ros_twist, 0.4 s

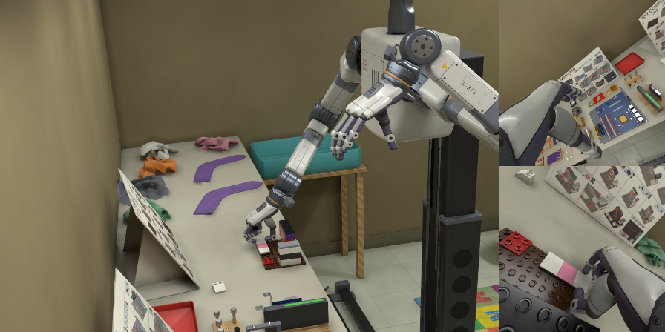R 429 -229 12, 1 0 -100, 100 -1 1, 16, tips 17 25 107, 17 67 108, 7 45 63, -10 42 56, -22 42 51. L 309 451 537, 0 0 -100, -100 0 0, 96, tips 15 12 123, 21 -106 124, 4 -106 125, -13 -107 122, -28 -104 102. Base. Camera 715 1605 948, -14 -93 -34, -98 17 -7

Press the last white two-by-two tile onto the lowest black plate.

right_twist: {linear: {x: -0.001, y: 0.000, z: -0.007}, angular: {x: 0.00, y: 0.00, z: 0.00}}
right_gripper: {position: 0.001}
right_thumb: {thumb_x: 0.000, thumb_y: 0.000, thumb_z: 0.000}
right_index: {index_x: 0.000, index_y: 0.000, index_z: 0.000}
right_middle: {middle_x: 0.000, middle_y: 0.000, middle_z: 0.000}
right_ring: {ring_x: 0.000, ring_y: 0.000, ring_z: 0.000}
right_little: {little_x: 0.000, little_y: 0.000, little_z: 0.000}
left_twist: {linear: {x: 0.000, y: 0.000, z: 0.000}, angular: {x: 0.00, y: 0.00, z: 0.00}}
left_gripper: {position: 0.096}
left_thumb: {thumb_x: 0.000, thumb_y: 0.000, thumb_z: 0.000}
left_index: {index_x: 0.000, index_y: 0.000, index_z: 0.000}
left_middle: {middle_x: 0.000, middle_y: 0.000, middle_z: 0.000}
left_ring: {ring_x: 0.000, ring_y: 0.000, ring_z: 0.000}
left_little: {little_x: 0.000, little_y: 0.000, little_z: 0.000}
cmd_vel: {linear: {x: 0.000, y: 0.000}, angular: {z: 0.000}}
